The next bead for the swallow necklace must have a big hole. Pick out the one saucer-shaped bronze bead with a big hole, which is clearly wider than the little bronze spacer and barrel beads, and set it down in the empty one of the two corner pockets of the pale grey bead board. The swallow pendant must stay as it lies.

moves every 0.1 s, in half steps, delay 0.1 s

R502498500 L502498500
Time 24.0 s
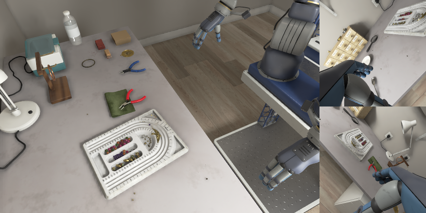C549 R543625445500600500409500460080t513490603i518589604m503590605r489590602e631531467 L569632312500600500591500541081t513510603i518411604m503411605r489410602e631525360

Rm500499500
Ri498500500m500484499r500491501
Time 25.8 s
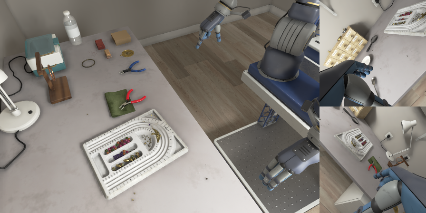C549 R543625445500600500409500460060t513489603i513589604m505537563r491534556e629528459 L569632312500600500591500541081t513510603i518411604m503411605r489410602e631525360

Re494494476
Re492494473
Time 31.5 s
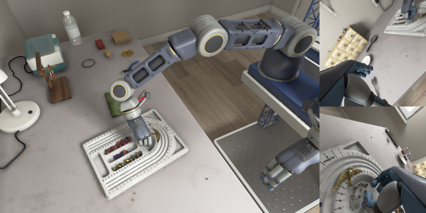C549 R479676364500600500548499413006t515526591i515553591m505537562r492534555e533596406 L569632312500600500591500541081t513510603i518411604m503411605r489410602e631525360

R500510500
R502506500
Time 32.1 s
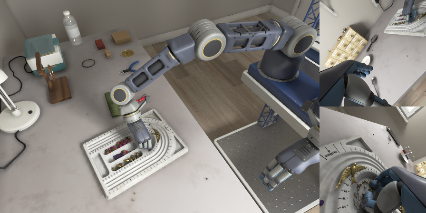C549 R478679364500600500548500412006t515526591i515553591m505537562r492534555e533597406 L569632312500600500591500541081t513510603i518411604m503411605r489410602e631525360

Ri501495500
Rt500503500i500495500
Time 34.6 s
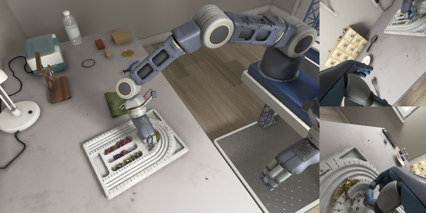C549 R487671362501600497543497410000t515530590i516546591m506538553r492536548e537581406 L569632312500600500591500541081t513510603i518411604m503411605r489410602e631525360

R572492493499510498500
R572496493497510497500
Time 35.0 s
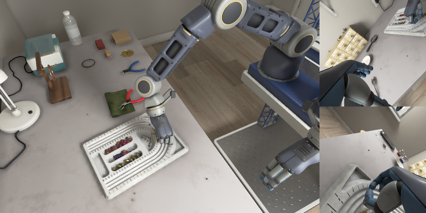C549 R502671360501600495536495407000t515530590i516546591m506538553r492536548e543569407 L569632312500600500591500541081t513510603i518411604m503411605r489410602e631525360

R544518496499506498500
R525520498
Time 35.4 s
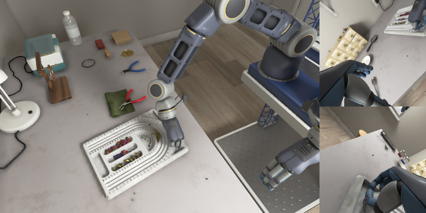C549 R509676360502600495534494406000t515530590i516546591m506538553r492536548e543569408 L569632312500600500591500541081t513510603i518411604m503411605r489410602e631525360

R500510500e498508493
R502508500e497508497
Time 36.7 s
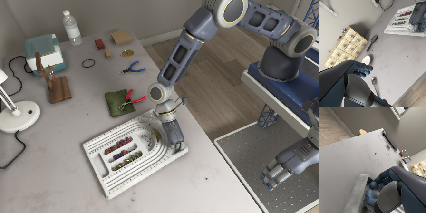C549 R508678360502600495534494406001t515529590i516547591m506538553r492535548e542570407 L569632312500600500591500541081t513510603i518411604m503411605r489410602e631525360

Rm500499506r500499505
Rm500499506
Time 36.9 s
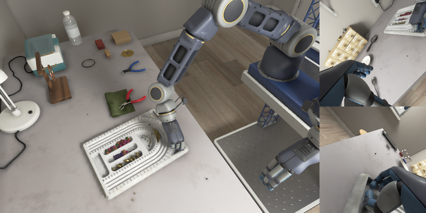C549 R508678360502600495534494406001t515529590i516549591m506537555r492535549e542570407 L569632312500600500591500541081t513510603i518411604m503411605r489410602e631525360

R502496500r500499503
Rm500500502r500500502
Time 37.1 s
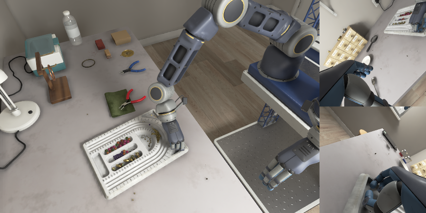C549 R508678360502600495534494406002t515529590i516550591m506537559r492534552e543570407 L569632312500600500591500541081t513510603i518411604m503411605r489410602e631525360

R502494500m500500502r500500502
R501490502m500500502r500500502
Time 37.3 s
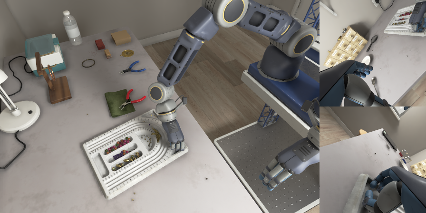C549 R509678360502600495534494406002t515529590i516550591m506537560r492534553e543570407 L569632312500600500591500541081t513510603i518411604m503411605r489410602e631525360

R501486502m500500502
R500482500r500500501
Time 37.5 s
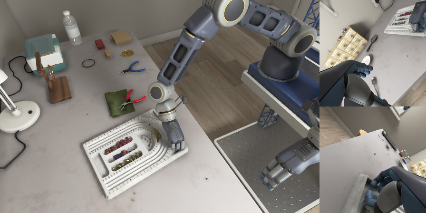C549 R509676360502600495534494406002t515529590i516550591m506536561r492534554e543569407 L569632312500600500591500541081t513510603i518411604m503411605r489410602e631525360

R502476500t500494500i499506500
R505464503
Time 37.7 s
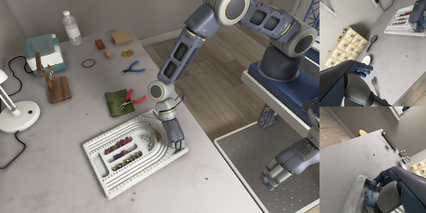C549 R508674360502600495534494406002t515529590i516550591m506536562r492534555e544567407 L569632312500600500591500541081t513510603i518411604m503411605r489410602e631525360

R509454506i499506500
R516446510t499493501i499507500
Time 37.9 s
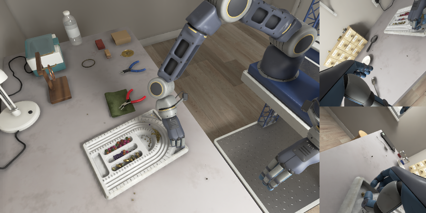C549 R509670360502600495534494406009t515524590i515555591m506536562r492534555e546564408 L569632312500600500591500541081t513510603i518411604m503411605r489410602e631525360

R525440516
R530442520t499496500
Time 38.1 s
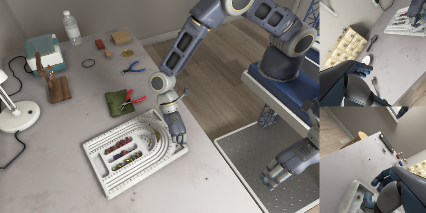C549 R511664361502600495534494406014t514521591i514558591m506536562r492534555e550558410 L569632312500600500591500541081t513510603i518411604m503411605r489410602e631525360

R532452522
R528464519
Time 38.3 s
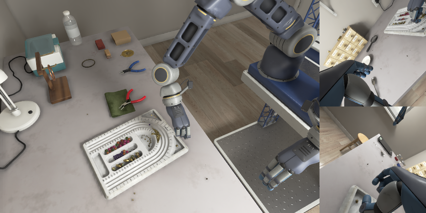C549 R514658364502600495534494406017t514518591i514561591m506536562r492534555e554553412 L569632312500600500591500541081t513510603i518411604m503411605r489410602e631525360

R521474513
R513486507
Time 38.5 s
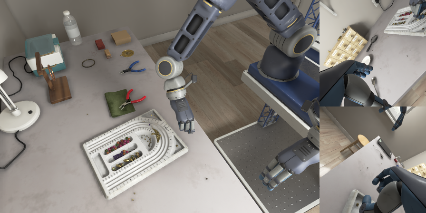C549 R517655366502600494534494406017t514518590i514561591m506536562r492534555e556550413 L569632312500600500591500541081t513510603i518411604m503411605r489410602e631525360

hold
hold
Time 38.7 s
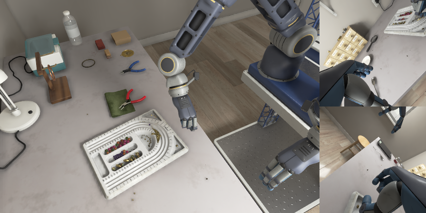C549 R518654366502600495534494406017t513518590i514561591m506536562r492534555e556550414 L569632312500600500591500541081t513510603i518411604m503411605r489410602e631525360

hold
hold
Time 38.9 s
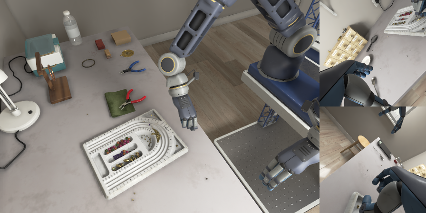C549 R518654366502600495534494406017t513518590i514561591m506536562r492534555e556550414 L569632312500600500591500541081t513510603i518411604m503411605r489410602e631525360

hold
hold
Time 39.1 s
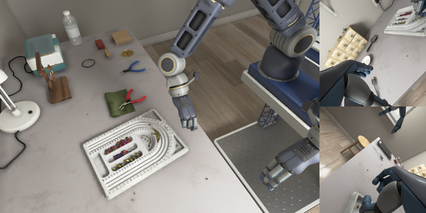C549 R518654366502600495534494406017t513518590i514561591m506536562r492534555e556550414 L569632312500600500591500541081t513510603i518411604m503411605r489410602e631525360

hold
hold
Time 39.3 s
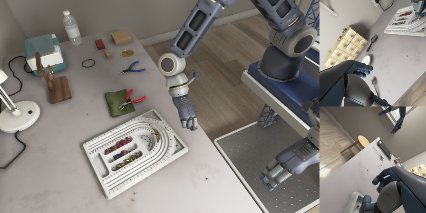C549 R518654366502600495534494406017t513518590i514561591m506536562r492534555e556550414 L569632312500600500591500541081t513510603i518411604m503411605r489410602e631525360

hold
hold
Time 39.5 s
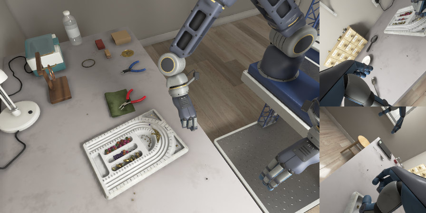C549 R518654366502600495534494406017t513518590i514561591m506536562r492534555e556550414 L569632312500600500591500541081t513510603i518411604m503411605r489410602e631525360

done
